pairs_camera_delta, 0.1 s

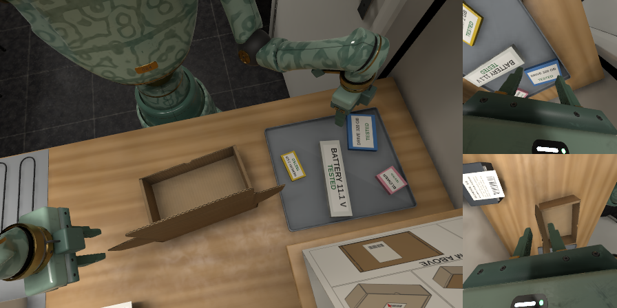R -242 162 499, 23 25 94, -33 -89 32, 33. L 301 -111 729, 23 41 88, 64 -75 18, 66. Base. Camera 1578, -6 -33 -94

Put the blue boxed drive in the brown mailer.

R: position x=+0 y=+0 z=+0 | L: position x=+12 y=+4 z=-2 rotation rx=+0.5 ry=+2.5 rz=+8.6 grip=+5
